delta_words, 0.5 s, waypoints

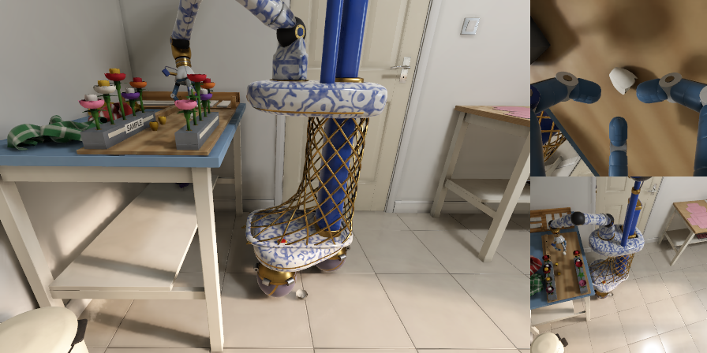R -307 146 1092, 15 94 -31, -39 35 85, 36, tips 0 -26 133, 23 13 133, -23 13 133. Base. Camera 1015, 0 39 92, 100 -1 0

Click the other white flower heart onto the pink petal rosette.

R left 2 down 14 away 6 tipnear 14 cw 4 tipright 6 close 1i500499500m500500500
